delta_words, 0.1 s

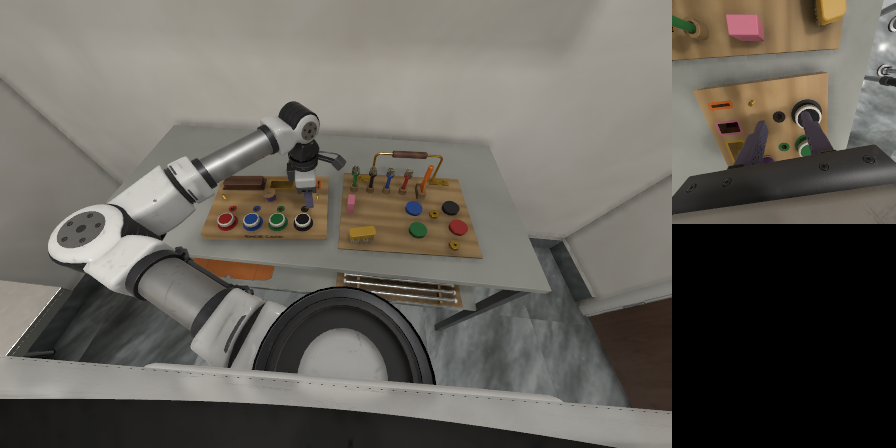R -76 484 422, -1 100 1, 9 1 -100, 47. Base. Head 4 56. Camera 598, 0 83 56, 100 0 0

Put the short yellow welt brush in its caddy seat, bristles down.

R right 53 down 1 near 27 ccw 1 B500500500
